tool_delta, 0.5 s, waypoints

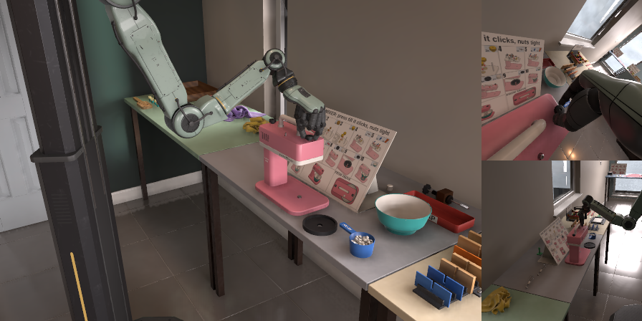R 209 478 1347, 0 100 0, 83 0 -55, 11, tips 19 36 149, 21 77 149, 8 54 76, -14 51 68. Base. Camera 1549, -1 39 92, 100 3 0

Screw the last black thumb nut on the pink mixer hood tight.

R499501501501500413502t501498500i500501499m500500500r500500501 B500500500
